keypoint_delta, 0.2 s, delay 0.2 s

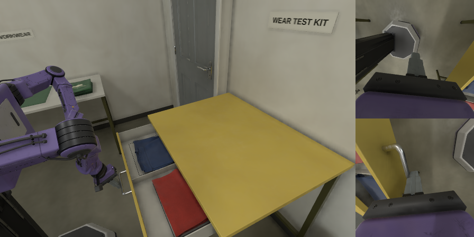R -352 740 598, 36 92 16, -84 39 -38, 0. L -572 655 757, -13 99 -6, 91 14 40, 0. Base. Camera 1502, -4 53 85, 100 8 0

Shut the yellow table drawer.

R555501524507494503508496503 L500500500 B500500500
